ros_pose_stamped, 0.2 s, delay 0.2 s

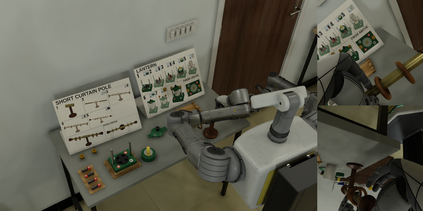R 567 -331 122, 6 90 44, -45 41 -79, 56, tips 13 15 134, 26 86 135, 6 87 135, -11 43 71. L 549 -172 130, 0 0 -100, -100 -9 0, 2, tips 16 -38 133, 17 -62 135, 7 -49 68, -11 -47 60. Base. Camera -489 763 1441, 65 -34 -68, -45 -89 1
right_pose: {position: {x: 0.5673, y: -0.3310, z: 0.1216}, orientation: {x: -0.510, y: 0.148, z: 0.182, w: 0.827}}
right_gripper: {position: 0.0557}
right_thumb: {thumb_x: 0.0127, thumb_y: 0.0147, thumb_z: 0.1338}
right_index: {index_x: 0.0262, index_y: 0.0865, index_z: 0.1352}
right_middle: {middle_x: 0.0065, middle_y: 0.0868, middle_z: 0.1354}
right_ring: {ring_x: -0.0107, ring_y: 0.0434, ring_z: 0.0711}
left_pose: {position: {x: 0.5493, y: -0.1724, z: 0.1302}, orientation: {x: 0.739, y: -0.674, z: 0.000, w: 0.001}}
left_gripper: {position: 0.0017}
left_thumb: {thumb_x: 0.0165, thumb_y: -0.0375, thumb_z: 0.1334}
left_index: {index_x: 0.0173, index_y: -0.0623, index_z: 0.1350}
left_middle: {middle_x: 0.0067, middle_y: -0.0486, middle_z: 0.0679}
left_ring: {ring_x: -0.0107, ring_y: -0.0470, ring_z: 0.0600}
base: {forward: 0.0000, left: 0.0000, turn_left: 0.000}

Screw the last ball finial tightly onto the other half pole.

right_pose: {position: {x: 0.5693, y: -0.3497, z: 0.1238}, orientation: {x: -0.512, y: 0.139, z: 0.180, w: 0.828}}
right_gripper: {position: 0.0559}
right_thumb: {thumb_x: 0.0132, thumb_y: 0.0153, thumb_z: 0.1337}
right_index: {index_x: 0.0261, index_y: 0.0867, index_z: 0.1352}
right_middle: {middle_x: 0.0064, middle_y: 0.0869, middle_z: 0.1354}
right_ring: {ring_x: -0.0107, ring_y: 0.0434, ring_z: 0.0712}
left_pose: {position: {x: 0.5499, y: -0.1712, z: 0.1348}, orientation: {x: 0.739, y: -0.673, z: 0.001, w: 0.000}}
left_gripper: {position: 0.0000}
left_thumb: {thumb_x: 0.0185, thumb_y: -0.0665, thumb_z: 0.1205}
left_index: {index_x: 0.0239, index_y: -0.0303, index_z: 0.1179}
left_middle: {middle_x: 0.0066, middle_y: -0.0487, middle_z: 0.0679}
left_ring: {ring_x: -0.0106, ring_y: -0.0463, ring_z: 0.0603}
